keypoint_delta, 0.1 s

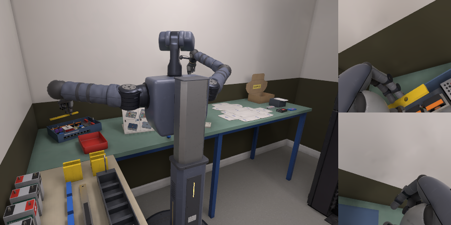R 176 215 1696, 3 100 7, -9 -7 99, 12, tips 15 28 124, 15 66 125, 6 44 74, -10 40 66, -22 39 59. L -682 420 1274, 0 100 3, 76 2 -65, 9, tips 15 -34 124, 24 -57 126, 6 -58 125, -10 -43 56, -22 -41 51. Base. Camera 547, 0 31 95, 100 -1 0

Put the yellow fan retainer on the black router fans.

R500500500500501496500500505t500500500i500500500m500500500r500500500l500500500 L501530500492500507506500495t502485495i497510497m500508496r500500500l500500500 B500500500
